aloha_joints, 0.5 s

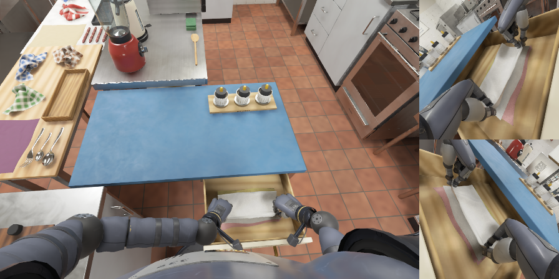R joints -31 13 10 94 53 -41 -62, 271 -289 783, -1 0 -100, 87 49 -1, 0, tips 15 37 126, 17 51 125, 7 45 63, -10 43 56, -22 42 51. L joints 24 13 -100 83 -16 -52 75, 274 -72 784, 0 0 -100, -81 59 0, 0, tips 15 -38 126, 16 -53 126, 6 -45 63, -10 -43 56, -22 -42 51. Torso joints 912. Base. Head -5 58. Camera 119 -6 1609, 53 -5 -85, -9 -100 0
[0.413, 0.231, -1.743, 1.457, -0.276, -0.906, 1.315, 0.00, 0.015, -0.038, 0.126, 0.016, -0.053, 0.126, 0.006, -0.045, 0.063, -0.010, -0.043, 0.056, -0.022, -0.042, 0.051, -0.543, 0.221, 0.173, 1.632, 0.927, -0.710, -1.078, 0.00, 0.015, 0.037, 0.126, 0.017, 0.051, 0.125, 0.007, 0.045, 0.063, -0.010, 0.043, 0.056, -0.022, 0.042, 0.051, 0.912, 0.000, 0.000, 0.000, -0.088, 1.011]

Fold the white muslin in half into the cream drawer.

[0.413, 0.231, -1.743, 1.457, -0.276, -0.906, 1.315, 0.24, 0.015, -0.021, 0.124, 0.014, -0.076, 0.126, 0.006, -0.044, 0.075, -0.010, -0.041, 0.062, -0.021, -0.039, 0.059, -0.543, 0.221, 0.173, 1.633, 0.926, -0.711, -1.077, 0.21, 0.015, 0.021, 0.125, 0.015, 0.072, 0.126, 0.007, 0.043, 0.074, -0.010, 0.040, 0.065, -0.021, 0.039, 0.059, 0.912, 0.000, 0.000, 0.000, -0.087, 1.010]
